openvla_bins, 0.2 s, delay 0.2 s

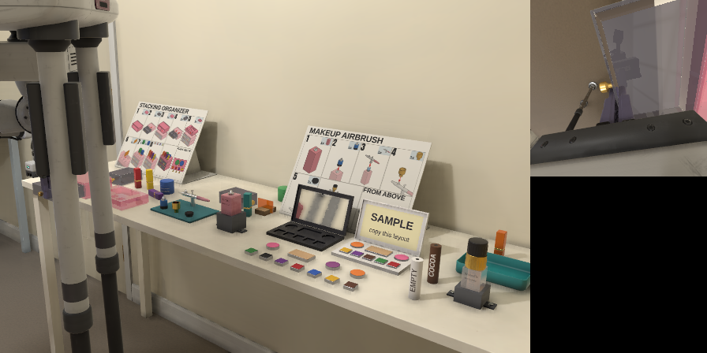R -726 61 1771, 0 97 26, 64 -20 74, 3. Base. Camera 1364, 1 -96 -27

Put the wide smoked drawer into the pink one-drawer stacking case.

137 126 138 128 128 128 1 128 128 128
